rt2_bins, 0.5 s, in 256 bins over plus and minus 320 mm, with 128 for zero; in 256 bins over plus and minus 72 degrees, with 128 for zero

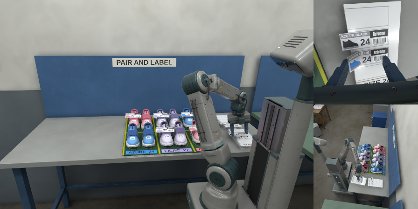R -172 -315 51, -20 1 -98, -98 6 20, 66. Base. Camera 402 646 585, -9 -94 -34, -100 9 1

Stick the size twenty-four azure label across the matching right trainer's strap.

0 125 128 130 128 128 128 176 128 128 128
